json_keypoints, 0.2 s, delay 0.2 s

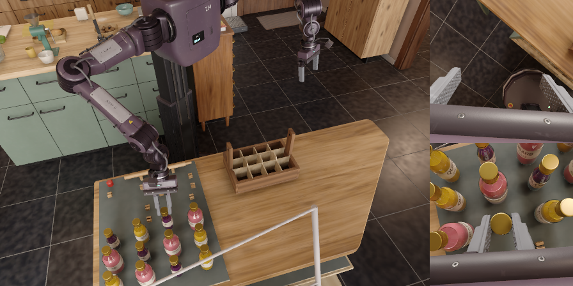R 408 -553 156, 35 -35 -87, -70 -71 0, 27. L 474 312 283, 17 0 -99, -3 -100 0, 110. Base. Camera 947 -859 1070, -48 52 -71, 77 64 -5
{"right": {"points": [365.9, -511.2, 260.6, 424.5, -536.3, 156.3, 391.6, -569.6, 156.3]}, "left": {"points": [453.7, 312.0, 401.0, 471.8, 246.6, 282.6, 476.1, 376.6, 282.8]}, "base": [0.0, 0.0, 0.000]}

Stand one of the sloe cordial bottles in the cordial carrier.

{"right": {"points": [366.5, -505.4, 353.8, 417.0, -539.7, 250.0, 403.2, -554.2, 250.0]}, "left": {"points": [453.1, 312.4, 401.1, 471.2, 247.0, 282.7, 475.6, 376.9, 283.0]}, "base": [-0.1, 0.1, 0.000]}
